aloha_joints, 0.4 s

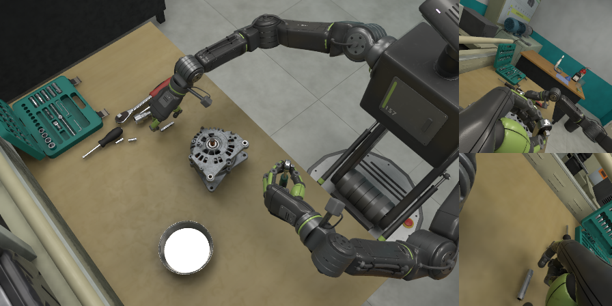R joints 30 64 -20 81 57 -60 -2, 531 -532 775, 1 -15 -99, 100 1 1, 37, tips 15 11 112, 15 83 114, 6 44 73, -10 40 64, -22 40 57. L joints 78 10 -39 62 115 -81 26, 492 -68 1102, -72 -60 -35, -64 77 -1, 7, tips 14 -35 124, 24 -58 125, 6 -57 125, -10 -43 56, -22 -42 51. Torso joints 297. Camera 855 181 1968, -30 -37 -88, -76 65 -1
[1.360, 0.176, -0.680, 1.086, 2.003, -1.412, 0.450, 0.08, 0.014, -0.035, 0.124, 0.024, -0.058, 0.125, 0.006, -0.057, 0.125, -0.010, -0.043, 0.056, -0.022, -0.042, 0.051, 0.526, 1.108, -0.348, 1.408, 1.003, -1.052, -0.029, 0.38, 0.015, 0.011, 0.112, 0.015, 0.083, 0.114, 0.006, 0.044, 0.073, -0.010, 0.040, 0.064, -0.022, 0.040, 0.057, 0.297]

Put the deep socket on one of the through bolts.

[1.360, 0.177, -0.680, 1.087, 2.003, -1.412, 0.451, 0.00, 0.016, -0.054, 0.117, 0.022, -0.048, 0.122, 0.005, -0.045, 0.120, -0.010, -0.043, 0.056, -0.021, -0.042, 0.051, 0.437, 1.156, -0.312, 1.424, 1.145, -0.909, -0.290, 0.19, 0.017, 0.023, 0.106, 0.017, 0.071, 0.108, 0.006, 0.044, 0.074, -0.010, 0.040, 0.066, -0.021, 0.039, 0.059, 0.297]
